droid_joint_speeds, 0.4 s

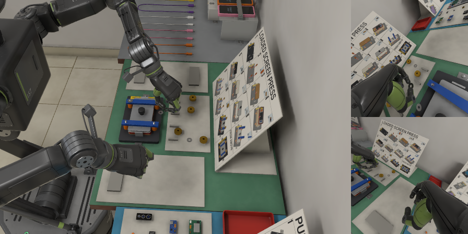R joints 125 76 -112 107 -74 59 -156, 466 -299 152, -8 33 -94, 98 20 -1, 14, tips 17 27 107, 18 67 108, 6 43 74, -10 40 66, -21 39 60. L joints 106 21 -106 94 75 -54 54, 538 -10 67, 0 0 -100, -88 47 0, 4, tips 18 -33 107, 18 -59 108, 7 -44 65, -10 -42 58, -22 -42 53. Torso joints 296. Base. Camera 607 -860 934, -3 69 -73, 100 6 1

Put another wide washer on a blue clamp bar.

[0.00, 0.00, 0.00, 0.00, 0.00, 0.00, 0.00, 0.86, 0.000, 0.000, 0.000, 0.000, 0.000, 0.000, 0.000, 0.000, 0.000, 0.000, 0.000, 0.000, 0.000, 0.000, 0.000, 0.15, -0.04, -0.01, 0.71, -0.29, -0.24, 0.80, 1.00, 0.000, 0.000, 0.000, 0.000, 0.000, 0.000, 0.000, 0.000, 0.000, 0.000, 0.000, 0.000, 0.000, 0.000, 0.000, 0.000, 0.000, 0.000, 0.000]
